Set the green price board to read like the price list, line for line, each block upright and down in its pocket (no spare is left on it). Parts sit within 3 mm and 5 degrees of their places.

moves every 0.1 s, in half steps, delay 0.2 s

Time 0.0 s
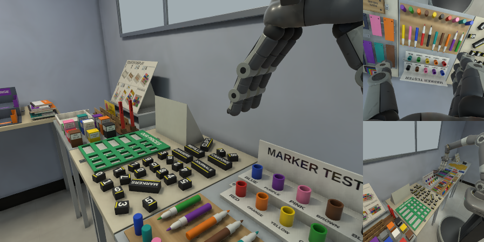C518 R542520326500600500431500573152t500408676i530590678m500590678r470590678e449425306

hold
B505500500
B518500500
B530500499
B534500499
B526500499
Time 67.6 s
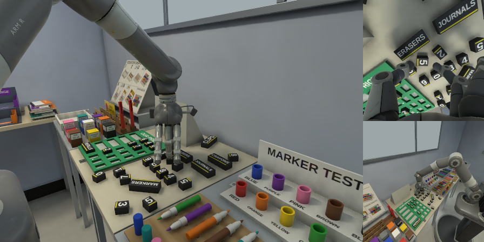C518 R487588432499600492500492400043t500466676i530625657m500532678r470625657e436462376

R500508500t500505500m500495500
Rm500495500
Rt500505500m500495500
R500496500t500501500i500499501m500496499r500499501
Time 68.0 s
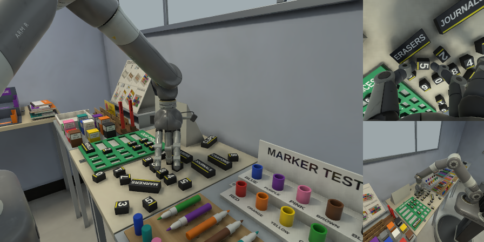C518 R487591432499600492499492400031t500471676i530625657m500526678r470625657e436463377

R500486500t500504498i500494505m500492497r500495504
R498472501500498500500t500505498i500493506m500490496r500493506
R495458503500490500500t500507498i500492506m500490497r500493506
R491456505500478500500i500492506r500492506
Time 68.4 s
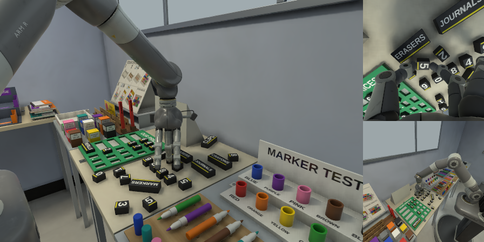C518 R487588432500600492500492400030t500472676i530620661m500524678r470621660e435462376

R482468509500460500500i500492506r500492506
R474484511499444498500i500492505r500492506
R465496516500430500500i500492505r500492505
R462500518500420500500i500492505r500492505
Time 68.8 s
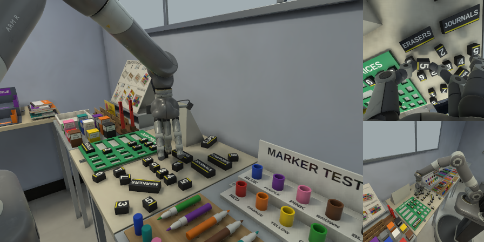C518 R483581434502600493529492405029t500472676i530611667m500525678r470612667e433458372

R463500519500418500500i500492505r500494504
R463500519500418500500i500492505r500493504
R463498519500418500500i500492504r500495502
R462500518500418500500r500498501
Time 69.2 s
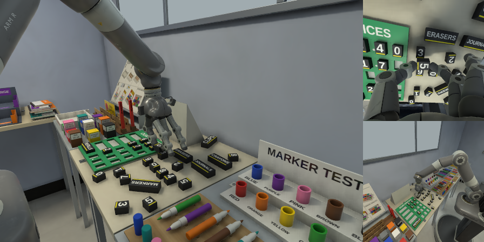C518 R475581438507600495580492440029t500472676i530601673m500525678r470604673e432456370

R462500518500418500500r500497501
R462500518501418502500i500498501r500496502
R462498518501418502500
R464500517500418500500
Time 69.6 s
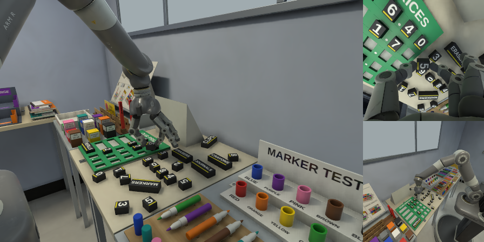C518 R466581443508600500600492500029t500472676i530596676m500525678r470599675e432454367

R470510516500430500500e517504498
R477522512500448500500i500499500r500498500e520508503
R486526507501466502500
R490522503501482502500
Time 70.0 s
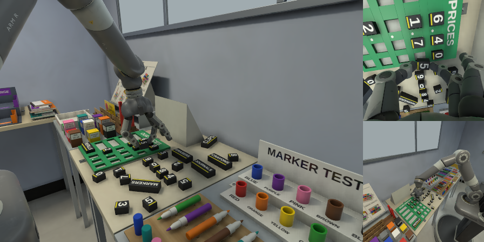C518 R459583446507600504586492551029t500472676i530595676m500525678r470596676e435455367

R496512500500492500500
hold
hold
R500502500
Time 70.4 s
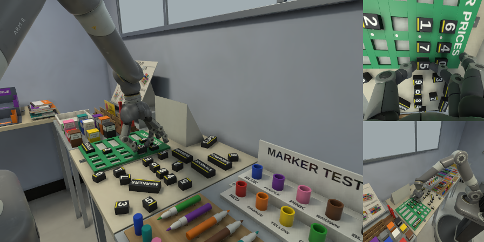C518 R458587446506600505581492559029t500472676i530594676m500525678r470595676e436456368

R500506500500500500500
R500506500
R500506500
R500506500
R500506500
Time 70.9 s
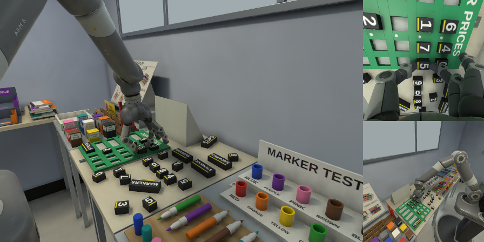C518 R458588447506600505581492559029t500472676i530594676m500525678r470595676e437457368

hold
hold
hold
R500502500t500503499m500495499
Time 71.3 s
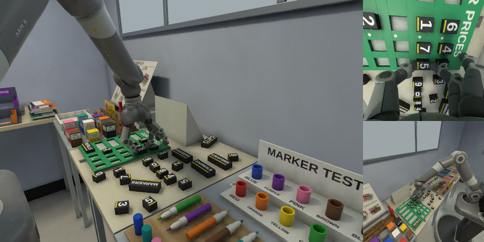C518 R458589447506600505581492559029t500472676i530594676m500525678r470595676e437457369

Rt500499500m500499500
Rt500498500m500501500
Rt500497500m500503500
R499496498t500496500m500504500
R498488496i500502499m500505500r500502499
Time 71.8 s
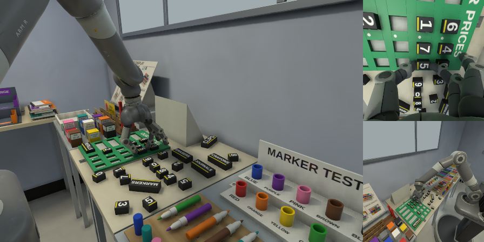C518 R458589447506600505581492559032t500470676i530594676m500526678r470595676e437457369

R503474494500504500500t500498500i500507497r500507497
R513466491500514500500i500518490r500518490
R532476479500534500500i500520488r500520488
R552492466499554503500i500519488r500519487
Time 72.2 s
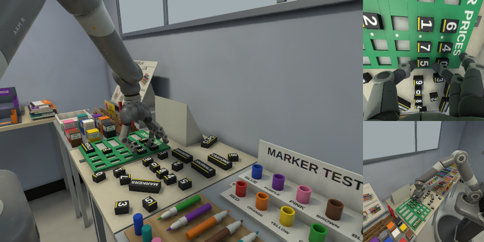C518 R458585446507600505582492556040t500467676i530598675m500531678r470599674e436455366

R567500460499572503500i500513491r500513490
R576500460499582503500i500509493r500508494
R576500469499584503500r500505496
R577502478499584503500i500503497
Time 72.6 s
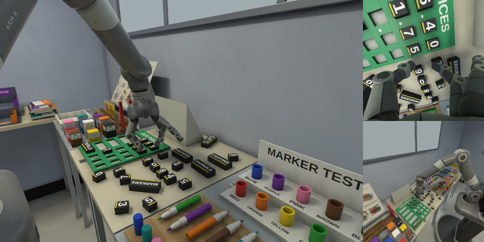C518 R471583438506600501599493514041t500467676i530621660m500531678r470621660e437454365

R577502487499584503500
R576500494501584502500
R574500504503584501500i500503497
R573500514503584501500
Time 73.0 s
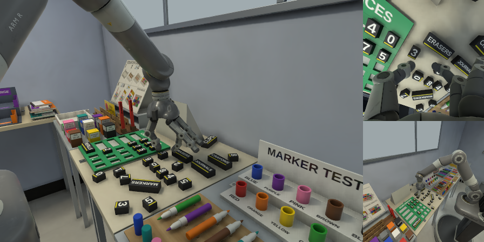C518 R488583434503600498587496450041t500467676i530622659m500531678r470624657e441458368

R573500523503584501500
R573500532502584499500
R571498542502584499500i500504496
R568498548503582501500e531560538
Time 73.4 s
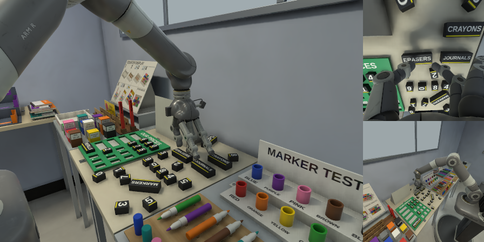C518 R504583438500600498537498407041t500467676i530622660m500531678r470624657e446467377

R558498546504570498500e530556532
R545496540504554498500e520548526
R528496528502534499500e512534519
R515498517502518499500
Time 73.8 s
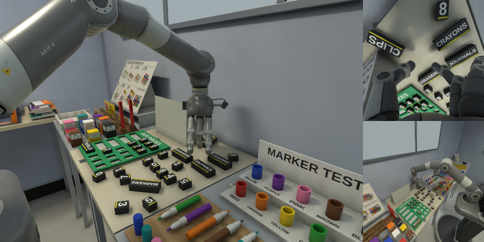C518 R518583448499600499480499402041t500467676i530622660m500531678r470624657e452480384

R507500505502508499500
hold
R500498500
hold
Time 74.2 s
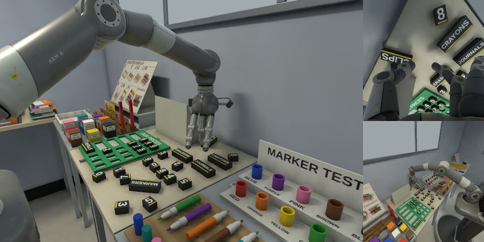C518 R521582451499600500467500406041t500467676i530622660m500531678r470624657e453483386

R501500502t500504500i500503497m500495500
R510502511500502500500t500512500m500487500
R517502520500506500500t500512500
R522504534500508500500t500502500m500497499
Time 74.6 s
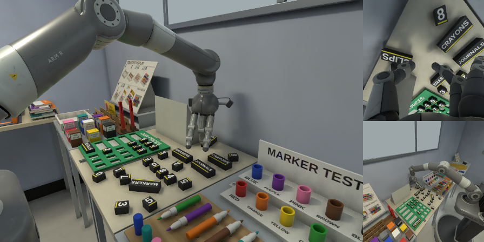C518 R521582451500600500467500406037t500469676i530621660m500529678r470624657e454484386

R520506544500510500500t500505498i500501499m500492497r500496503
R512512545500510500500t500501500i500504497m500498500r500501500
R503514544502508499500t500504499i500503497m500494499r500499501
R496514536501506497500t500505499i500499501m500493498r500495504
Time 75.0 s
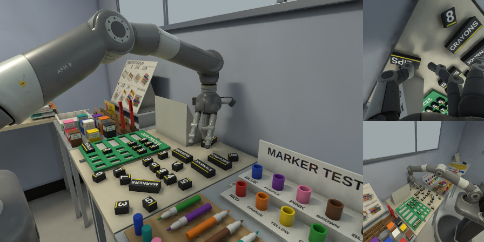C518 R526583459499600499461499408018t500477675i530620661m500518677r470622658e459497391

R494514528502504499500t500502501i500502498m500500501r500501499
R496516518500504500500t500500501i500501499m500500501r500502499
R499512507t500503499i500499501m500496499r500498502
R499510503t500500501i500504496m500502500r500502499
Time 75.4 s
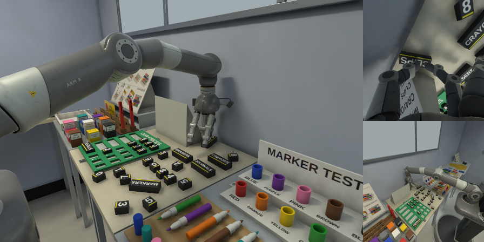C518 R525586467500600500457500410011t500480675i530622659m500514677r470622659e460506393

R498506501i500505496m500503501
R501504497t500499501i500504496
R503504492
R505506484i500501499
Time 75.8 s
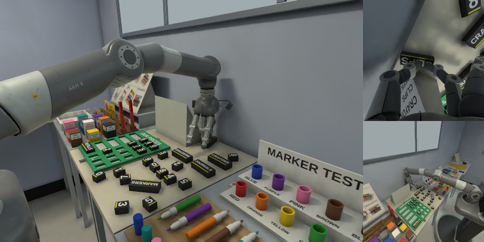C518 R525588467500600500456500410011t500481676i530623658m500516678r470624658e460506394

R506506477
R505506470t500499501
R504506464
R503506458
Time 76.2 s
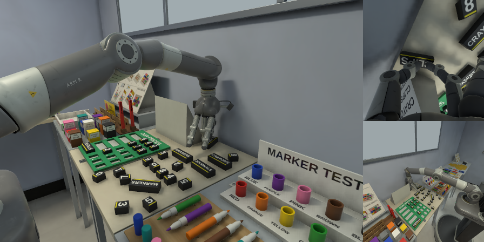C518 R526588464500600500456500410013t500481676i530625657m500517678r470624657e459501392

R499506455
R495506455
R490506455498500501500
R485506458
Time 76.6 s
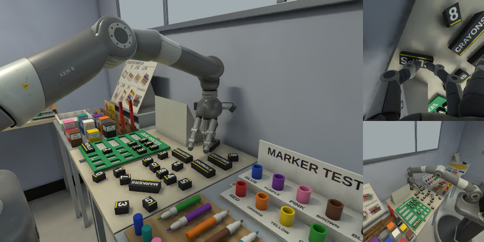C518 R526588455500600501456501410014t500480676i530625657m500517678r470624657e456491389

R483506464t500500499
R484506470t500501499
R486506478
Rm500501500
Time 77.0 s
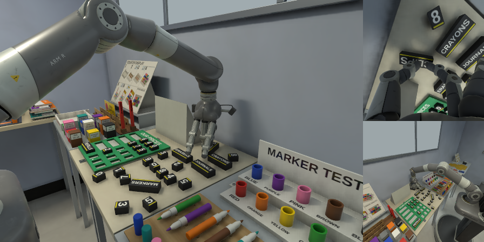C518 R523588448501600501456501410014t500479676i530625657m500517678r470624657e453483386

R495504496
hold
hold
R499504498m500501500
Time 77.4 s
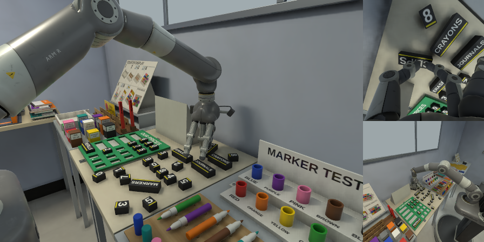C518 R522588446500600500456500410013t500480675i530625657m500517678r470624657e452482385

Rt500499500m500503500
R499492498498494501500t500489500m500512500
R500470500498486501500t500480500m500517500
R505466504498470501500t500484500
R505482506498454501500t500491500m500508500
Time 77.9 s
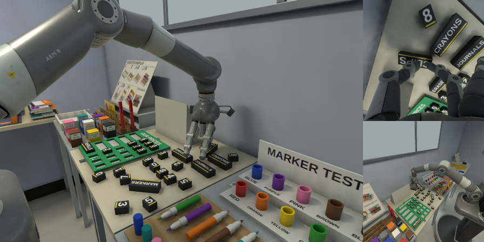C518 R521587445500600500459500409024t500476676i530625657m500523678r470624657e452481385

R506500508496440502500
R506502508496428500500
R506500508497424499500
R506500508496424500500
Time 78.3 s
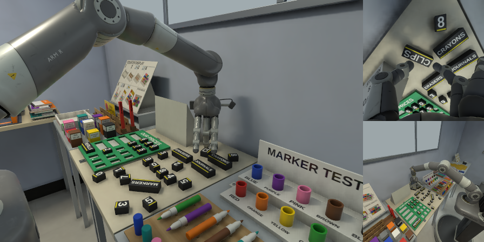C518 R523583447500600497498497400047t500463676i530625657m500534678r470625657e455482384

R506500511495422498500
R506500511496422497500
R505498509499432498500
R505500506499444498500
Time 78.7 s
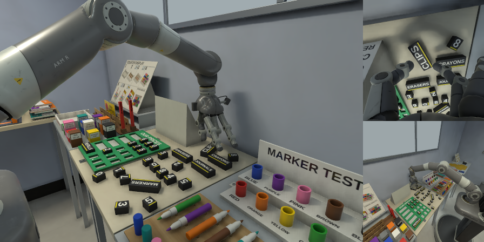C518 R524583449503600495555494417048t500463676i530625657m500534678r470625657e458484384

R505506504499462498500
R501516502499478498500
R500516500500490500500
R500508500500496500500
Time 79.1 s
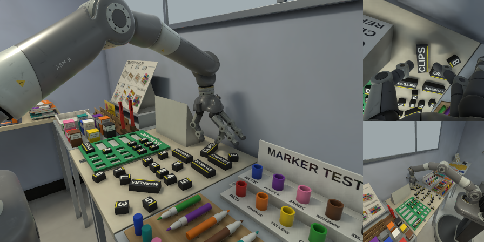C518 R525584451506600496582492443048t500463676i530625657m500534678r470625657e459484383

hold
hold
R500502500m500499500
R500514500t500505500m500495500
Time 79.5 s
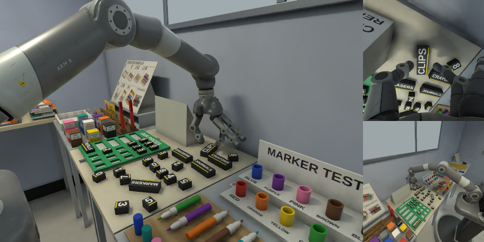C518 R525586451507600496584492446048t500463676i530625657m500534678r470625657e459485383

R500526500
R500526500m500495500
R499518498t500504500m500495500e508506498
R499508498t500504500m500495500
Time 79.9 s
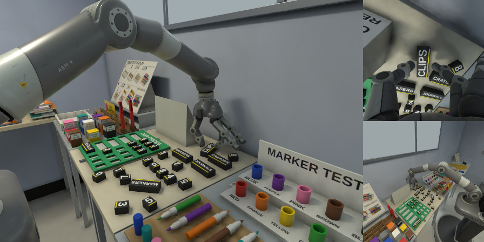C518 R525590451507600495584492446039t500467676i530625657m500530678r470625657e460487384

R500502500t500504500m500495500
Rt500504500m500495500
Rt500501500m500499500
Rt500503499i500497502m500495498r500498502
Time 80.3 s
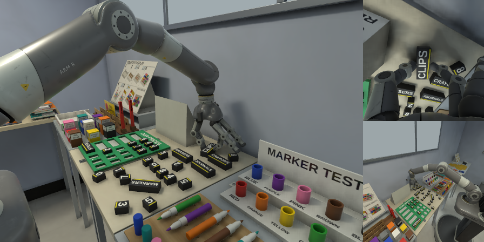C518 R525591451507600496584492446031t500471676i530625657m500525678r470625657e461487383

R500498500t500505498i500493506m500490496r500493506
R500484500t500506498i500493506
R498470496500498500500t500507498i500492506m500490497r500492506
R486458487500488500500i500492506r500492506
R473452474500476500500i500492506r500492506
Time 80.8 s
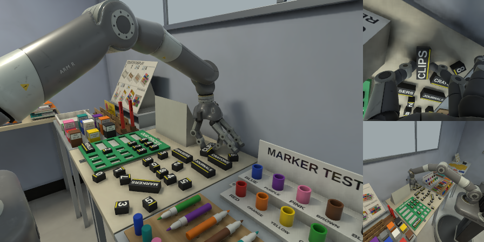C518 R525589451507600496584492446029t500471675i530619662m500524677r470619662e460485383

R454438459500458500500i500492505r500492505
R436434443498440501500i500492505r500492505
R420454433498426501500i500492505r500492505
R409484430498416501500i500492505r500492505
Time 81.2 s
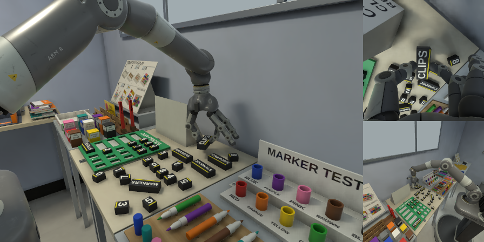C518 R517577444508600498595492469029t500471675i530608669m500524677r470609669e453468372

R404500437496408502500i500492504
R403500444496406502500
R404500453498406501500
R405500460498406501500i500497501
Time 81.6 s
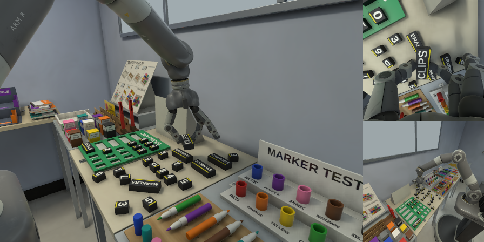C518 R497574429508600502594491534029t500471675i530599675m500524677r470600674e444452355

R408500471496406500500
R409500482497406499500
R410500493498406501500
R412500501498406501500
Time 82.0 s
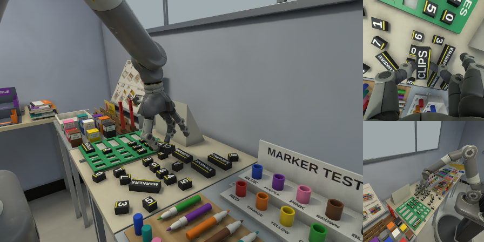C518 R476574422506600506546491588029t500471675i530595676m500524677r470600675e437445345

R416500512498406501500
R416500521498404501500
R417500532498406501500e515506508
R417500541500406500500
